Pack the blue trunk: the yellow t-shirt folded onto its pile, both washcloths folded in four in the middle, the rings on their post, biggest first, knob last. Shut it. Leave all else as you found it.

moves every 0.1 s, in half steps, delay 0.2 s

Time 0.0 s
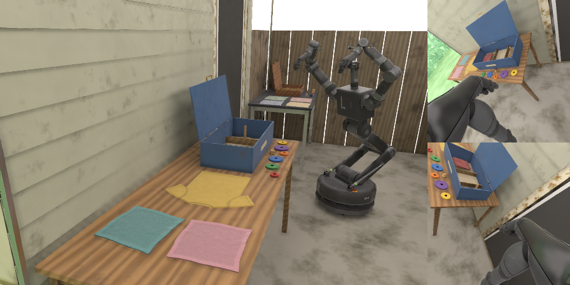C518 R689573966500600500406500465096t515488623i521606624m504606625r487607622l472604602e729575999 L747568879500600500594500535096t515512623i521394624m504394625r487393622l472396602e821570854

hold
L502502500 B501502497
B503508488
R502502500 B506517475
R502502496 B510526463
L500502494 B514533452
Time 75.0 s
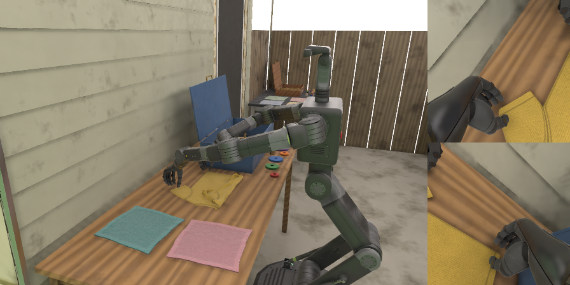C518 R491689698500600500408500539026t515527624i521567625m504567625r488568622l472570609e580615726 L451689646500600500564500423028t515475625i521432625m504432625r487431622l472429610e518616574

R502524498 L502522500
R502516500 L500516498
R502508498
hold
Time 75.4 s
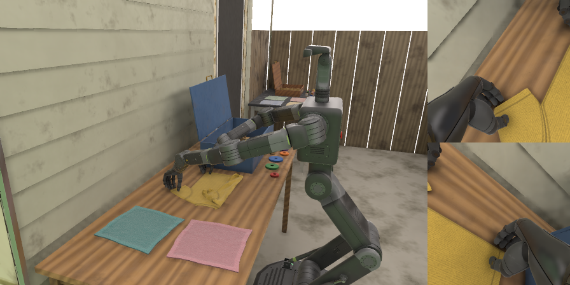C518 R491694698500600500408500540026t515526624i521567625m504567625r488568622l472570609e579617724 L451694646500600500564500423028t515475625i521432625m504432625r487431622l472429610e519620577

hold
Lt499500500
Rt500500501 L502502500
Rt501500500m500499500r500496500l500496500 Lt500497500i500501500r500504500l500505500
R502502498t501505499i500497499m500498499r500494500l500494500 L502502498t500493498i500503499m500502499r500506500l500506500
R504502498t500501500i500499500m500499500r500497500l500497500 L502502496t500499500i500501500m500501500r500503500l500504500
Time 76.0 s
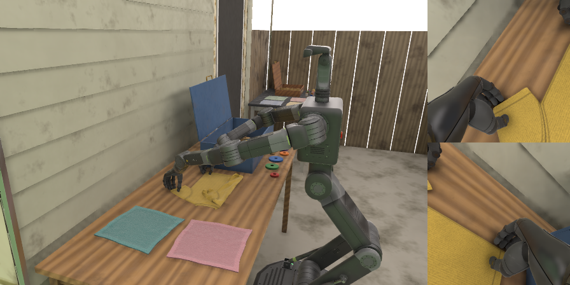C518 R491694698500600500408500540026t515527624i521567625m504567625r488568622l472570609e579618724 L451694646500600500564500423028t515475624i521432625m504432625r487431622l472429610e520620578

R506502498t500504500i500498500m500499500r500497500l500497500 L504502496t500496499i500502500m500501500r500503500l500503500
R506502498t500499501i500500501m500499501r500499500l501500500 L504502496t500494499i500503500m500502500
Rt500499500m500499500r500498500l500498500 L504502496t501491498i500505499m500503499
R504502498t500503499i500497499m500498499r500497500l500497500 L504502496t501492498i500505499r500502500l500502500
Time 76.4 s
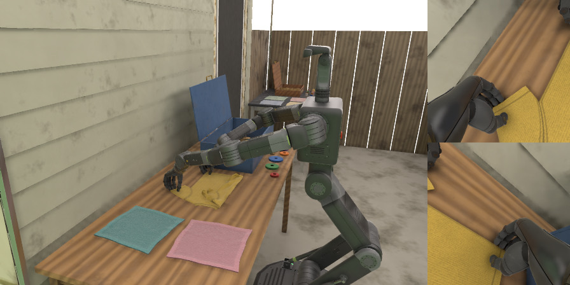C518 R491694698500600500408500540021t515530624i521566625m504566625r488563622l472565609e579618724 L452694646500600500564500423022t515470624i521434625m504433625r487436622l472434610e520620577

R506502498t501508498i500494499m500496499r500497500 L504500496t501494499i500504499m500503500r500502500
R506502498t501510498i500494498 Lt500496499m500502500r500502500l500502500
R506502498 L502500496i500502499m500502500r500502500l500502500
Ri500497499m500498499r500499500l500499500 L504500496t500497500i500503500m500502500r500502500
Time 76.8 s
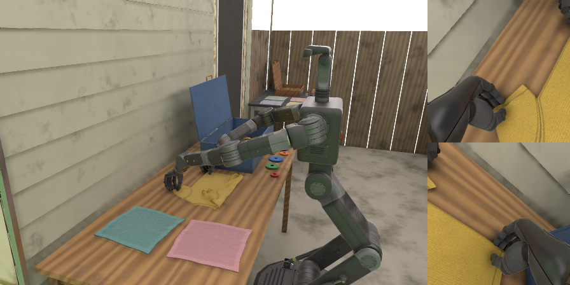C518 R492694698500600500408500540013t516534623i521562625m504563625r488560622l472562609e580618724 L452694645500600500564500423010t516462622i521439624m504436624r487439622l472437610e519620576

R504500498t500504499r500498500l500498500 Lt500498500l500502500
R504500498i500498500m500498499 L504500496t500498500m500502500
R506500498 L504500496t500497499i500502499m500502499r500502500l500502500
R506500498r500499500l500499500 L504500496i500502499m500503499l501502500
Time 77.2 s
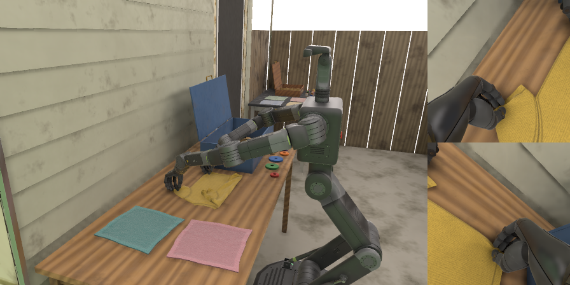C518 R493695698500600500408500540004t516540622i521558624m504561624r488558622l472560609e580618725 L452694645500600500564500423005t516459622i521442624m504438625r487441622l472439610e519620574

R506500496t500502500i500499500m500499501r500499500 L504500496m500502500r500502500
Rl500499500
Ri500498500r500499500 Li500502500
Rt500502500i500497500m500498500r500498500l501498500 Lr500501500l500501500
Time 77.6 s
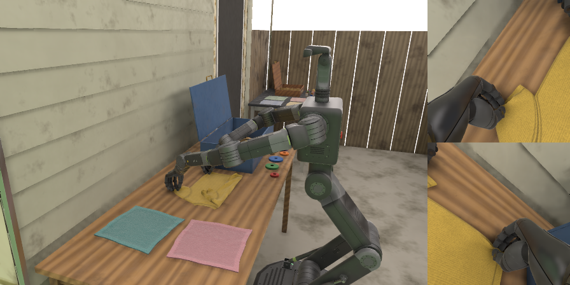C518 R493694697500600500408500540002t516542622i521558624m504559624r488557622l472559609e581618725 L453694644500600500564500423002t516458621i521443624m504440624r487443622l473441610e519620573

Rt500503499 Lt500498500m500501500
Ri500497499m500497499r500498500l500498500 Lr500501500
Rt500504499i500496499r500498500l500498500 Lt500497500i500502500
Lt500497499i500503499m500502499r500501500l500501500
Lt500497499
Rm500498500r500499500l500499500 Lt500496499i499504499m500502500r500502500l500502500
Rt500505499 L504502498
hold
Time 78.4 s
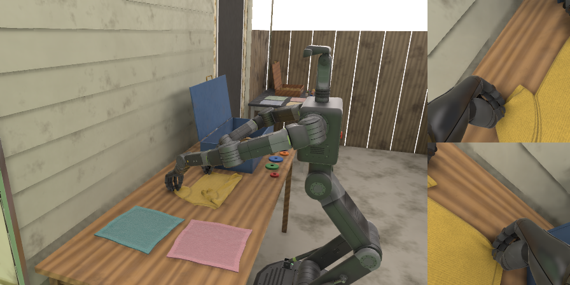C518 R493694697500600500408500540000t516542622i521557625m504557624r488554622l472556609e581618725 L453694644500600500564500423000t516457622i521443624m504442624r487445622l473443610e519620573

Rt500505498i499495498r500499500l500499500 Li500505499m500501500r500501500
Rt500506498m500498499 Lm500502500l500501500
Rr500499500l500499500 Lt500496499r500501500
Lt500495498i500505498
L502500498m500502499r500501500l500501500
R502500500 L504496496i500506498
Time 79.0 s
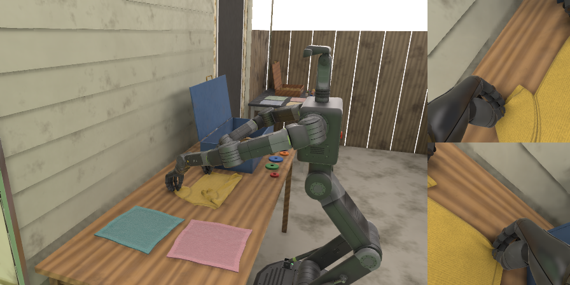C518 R493694697500600500408500540000t516543623i521557625m504556624r488552622l472554609e581618725 L453694644500600500564500423000t516457622i521443625m504444625r487447622l473445610e519620573

R504496500502502502500 L508492496502500502500
R506492498 L514484495502498502500
R508490496502502504500 L518478493504498502500e492474461
R508488495502502506500 L523470491504496504500
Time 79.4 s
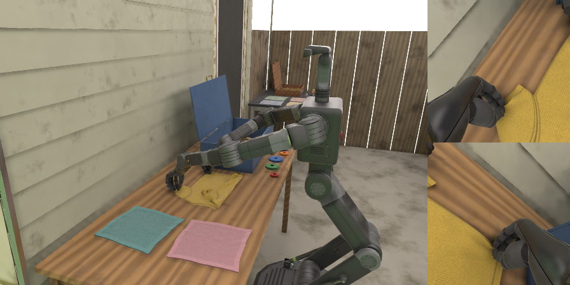C518 R494694697499600500408499540000t516543623i521557625m504556624r488552622l472554609e581618725 L454693644499600500564501423000t516457622i521444625m504445624r487447622l472445610e519619571

R508488496504502506500 L527468490506496504500
R510488495504504506500 L531466490506496504500
R510488497 L531468488506496504500
R512490497502504506500 L531470488504494504500
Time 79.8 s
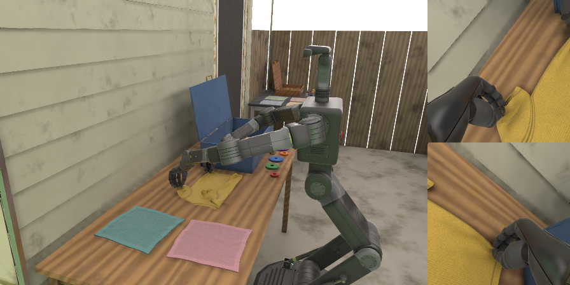C518 R495692697496600502409495541000t516543623i521557625m504556624r488552622l472554609e582618727 L458687642497600503566505425000t515457622i521444625m504445624r488447622l472446610e517614563

R512490497504502508500 L531472488506492504500
R512492495504502508500 L533472488506492504500
R512492495504502506500 L535472488506492506500
R512492495504504506500 L535474488506492506500
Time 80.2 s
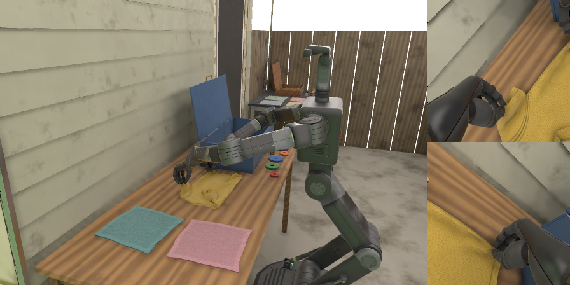C518 R497689696491600504410490543000t516543623i521557625m504556624r488552622l472554609e584618728 L464681640493600507569510428000t515457622i522444625m504445624r488447622l472446610e517610554

R512492495504504508500 L535476488508492506500
R512494495504504508500e504498504 L537476486508492506500e510502463
R512494495504502508500 L537476486506492506500
R512494495504502506500 L535478488506492506500
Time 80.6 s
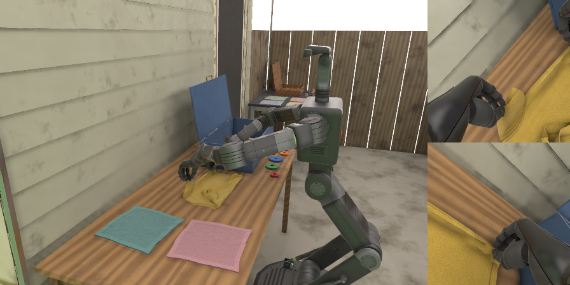C518 R499688695487599507412485545000t516543623i521557625m504556624r488552622l472554609e585619729 L470676638488599511572516433000t515457622i522444625m504445624r488447622l472446610e519611546

R512498495504502506500 L531482490506494504500
R510500497 L525488491504496504500
R508500498502502502500 L516492493502496504500
hold
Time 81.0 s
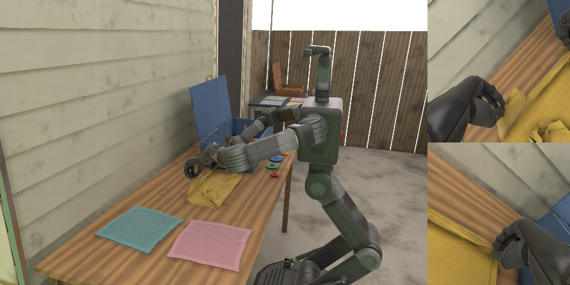C518 R501687694482598509413480546000t516543623i521557625m504556624r488552622l472554609e586619730 L476672635484598514575521437000t515457622i522444625m504445624r488447622l472446610e521612539

hold
hold
L502500500
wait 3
L506502498502500500500
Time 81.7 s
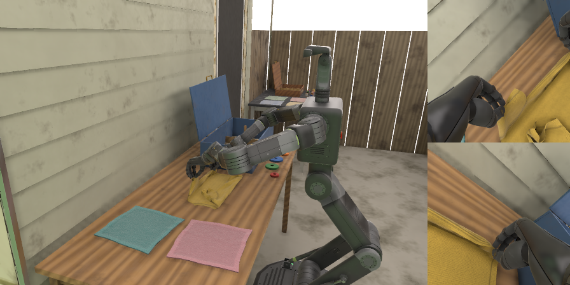C518 R501687694482598510414480547000t516543623i521557625m504556624r488552622l472554609e586619730 L478671635482597514575523438000t515457622i522444625m504445624r488447622l472446610e522612537

R504500498500500502500 L512504497502498502500
R508502496502502502500 L520508493504496504500
R512502497 L527512490504494506500
R512504495 L531516486506492506500
R514504495500502502500 L535516488505492508500
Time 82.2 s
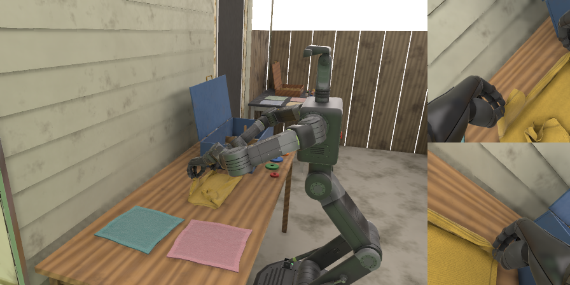C518 R502687694481598510414479547000t516543623i521557625m504556624r488552622l472554609e586619730 L479672634481597515576524439000t515457622i522444625m504445624r488447622l472446610e522614536

R514504495500504502500 L537518488507492508500
R514504497 L537520488507492510500
R512504497 L535520488507492508500e517526487
R512504497500502500500 L533520488505494508500
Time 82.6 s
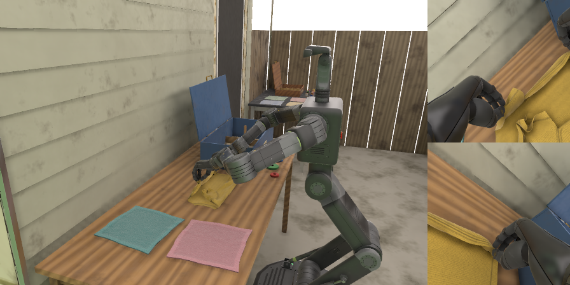C518 R504687693481598511415478548000t516543623i521557625m504556624r488552622l472554609e587620730 L485675632475595518577530444000t515457622i522444625m504445624r488447622l472446610e526619533

R510506495502504502500 L533524488505492508500
R510506495502504502500 L535526488505492510500
R510508495 L533526490505492510500
R510506497500504500500 L531526490505494508500
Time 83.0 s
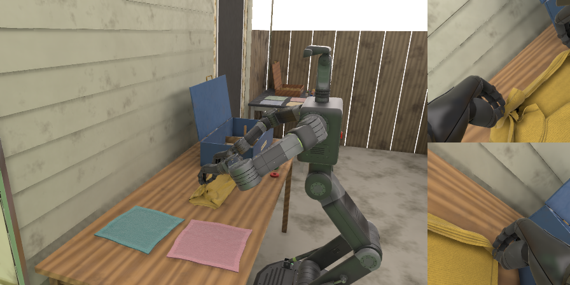C518 R506688693480597512416477550000t516543623i521557625m504556624r488552622l472554609e588621730 L491678630469593520578537450000t515457622i522444625m504445624r488447622l472446610e529625530

R510508497 L527526492504494508500
R508506496500502502500 L523524491504494506500
R506506498 L518520495504496506500
L514516497502496504500
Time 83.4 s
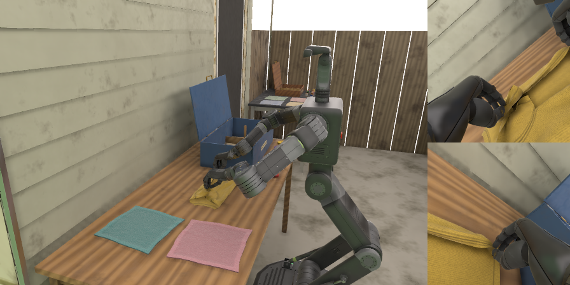C518 R508689692480597512417477551000t516543623i521557625m504556624r488552622l472554609e588623729 L497683628462590522578544455000t515457622i522444625m504445624r488447622l472446610e533631529

R502502500500502500500 L508508498
hold
hold
hold
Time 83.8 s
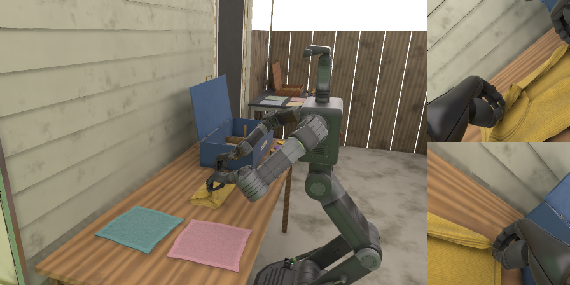C518 R509690691480597513418476552000t516543623i521557625m504556624r488552622l472554609e588624729 L500686627459588522578547458000t515457622i522444625m504445624r488447622l472446610e535635529

hold
hold
L500502500
hold
L500502500
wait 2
R510502497e500496502 L508504496
R518504493e502496502 L514508495
R523504491 L520510493
R522504493t500504499i500494499 L518510493t501496499i499504498
